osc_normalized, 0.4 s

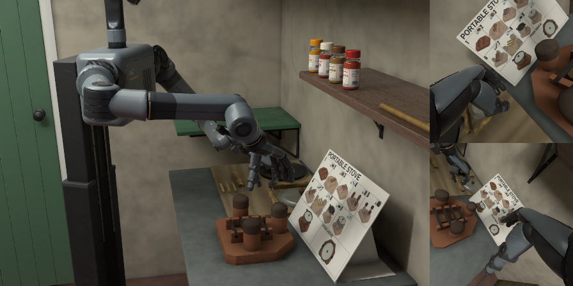R 630 -293 315, 0 0 -100, 58 81 0, 96, tips 17 -13 122, 29 106 123, 6 107 125, -18 107 121. L 542 109 138, 0 0 -100, -99 -15 0, 23, tips 17 -27 123, 25 -67 124, 6 -67 124, -13 -40 66. Base. Camera 888 -1569 845, -29 91 -31, 96 29 -3

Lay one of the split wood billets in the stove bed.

[0.000, 0.000, 0.000, 0.000, 0.000, 0.000, -1.00, 0.000, 0.000, 0.000, 0.000, 0.000, 0.000, 0.000, 0.000, 0.000, 0.000, 0.000, 0.000, 0.178, 0.331, -0.268, 0.005, 0.000, 0.370, 0.42, -0.005, 0.034, 0.009, -0.001, -0.019, 0.006, 0.000, -0.019, 0.005, 0.000, 0.002, 0.009, 0.000, 0.000, 0.000]
